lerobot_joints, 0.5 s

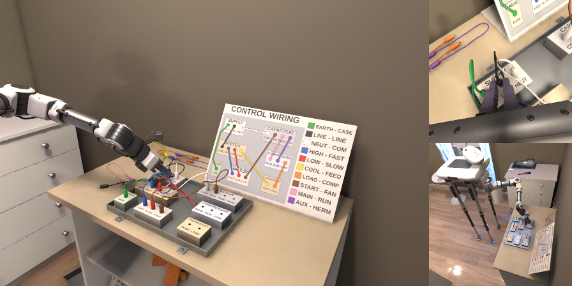R joints -38 86 107 113 -39 -55 -70, 787 -200 56, 60 -28 -75, -42 -91 0, 11. Torso joints 672. Base. Camera 90 -835 560, 78 49 -39, 53 -85 1
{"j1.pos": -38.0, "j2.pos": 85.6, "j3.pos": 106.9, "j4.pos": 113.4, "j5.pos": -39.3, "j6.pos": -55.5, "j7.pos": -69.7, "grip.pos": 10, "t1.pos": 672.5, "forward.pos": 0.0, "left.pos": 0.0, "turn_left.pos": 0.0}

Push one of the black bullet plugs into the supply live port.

{"j1.pos": -38.0, "j2.pos": 85.6, "j3.pos": 106.8, "j4.pos": 113.3, "j5.pos": -39.7, "j6.pos": -55.5, "j7.pos": -69.4, "grip.pos": 21, "t1.pos": 672.7, "forward.pos": 0.0, "left.pos": 0.0, "turn_left.pos": 0.0}
